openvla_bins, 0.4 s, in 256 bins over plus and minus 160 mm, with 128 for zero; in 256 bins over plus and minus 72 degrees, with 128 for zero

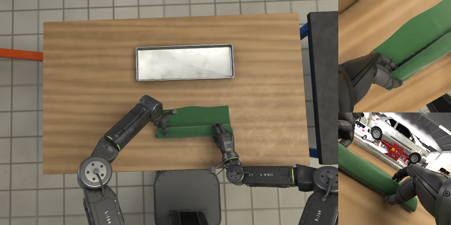R 195 86 1047, -23 -35 91, -3 -93 -37, 44, tips 13 11 105, 20 68 106, 5 67 105, -8 34 55, -18 33 50. L -13 77 1043, 25 84 48, 1 50 -87, 22, tips 12 -20 105, 20 -54 106, 5 -55 106, -9 -36 47, -18 -35 43. Base. Camera 1939, -1 -8 -100

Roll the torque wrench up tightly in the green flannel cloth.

127 126 132 129 128 128 30 128 134 128 128 118 128 128 121 128 128 128 128 128 128 128 128 128 128 128 128 128 22 128 128 128 128 128 128 128 128 128 128 128 128 128 128 128 128 128 128
